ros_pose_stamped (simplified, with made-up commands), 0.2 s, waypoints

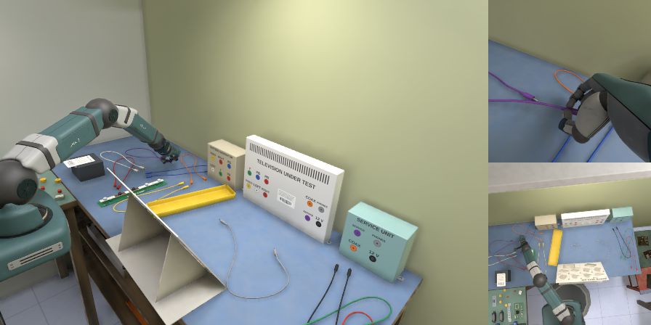R 739 386 34, 3 44 -90, 100 -5 1, 0, tips 18 35 106, 19 55 108, 6 45 65. Base. Camera -24 -836 720, 66 62 -43, 70 -71 5
pose: {position: {x: 0.7388, y: 0.3862, z: 0.0337}, orientation: {x: -0.706, y: -0.670, z: -0.169, w: 0.154}}
gripper: {position: 0.0003}
thumb: {thumb_x: 0.0180, thumb_y: 0.0346, thumb_z: 0.1061}
index: {index_x: 0.0193, index_y: 0.0550, index_z: 0.1080}
middle: {middle_x: 0.0063, middle_y: 0.0446, middle_z: 0.0648}
base: {forward: 0.0000, left: 0.0000, turn_left: 0.000}

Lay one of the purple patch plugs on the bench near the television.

pose: {position: {x: 0.7290, y: 0.3353, z: 0.0475}, orientation: {x: -0.725, y: -0.651, z: -0.169, w: 0.151}}
gripper: {position: 0.0000}
thumb: {thumb_x: 0.0180, thumb_y: 0.0391, thumb_z: 0.1041}
index: {index_x: 0.0193, index_y: 0.0505, index_z: 0.1055}
middle: {middle_x: 0.0063, middle_y: 0.0446, middle_z: 0.0633}
base: {forward: 0.0002, left: 0.0000, turn_left: 0.000}
